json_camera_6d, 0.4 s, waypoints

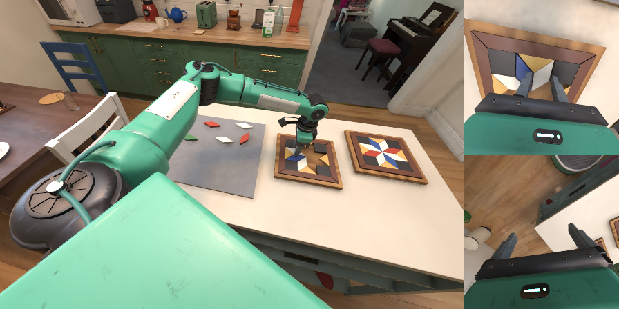R 610 203 180, 0 65 76, -79 -46 40, 110. L 272 -22 730, 0 65 76, 22 -74 63, 40. Base. Head 38 49. Camera 579, 0 -65 -76
{"right": {"position": [0.610, 0.203, 0.180], "rotation": [-0.609, 0.603, -0.515, -0.793, -0.463, 0.397], "gripper": 0.110}, "left": {"position": [0.272, -0.022, 0.730], "rotation": [-0.975, -0.167, 0.143, 0.220, -0.745, 0.630], "gripper": 0.040}, "base": [0.000, 0.000, 0.000], "head": [0.655, 0.861]}

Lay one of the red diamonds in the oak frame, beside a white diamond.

{"right": {"position": [0.610, 0.203, 0.179], "rotation": [-0.609, 0.603, -0.515, -0.793, -0.462, 0.397], "gripper": 0.110}, "left": {"position": [0.272, -0.026, 0.726], "rotation": [-0.975, -0.166, 0.144, 0.220, -0.745, 0.630], "gripper": 0.040}, "base": [0.000, 0.000, 0.000], "head": [0.654, 0.860]}
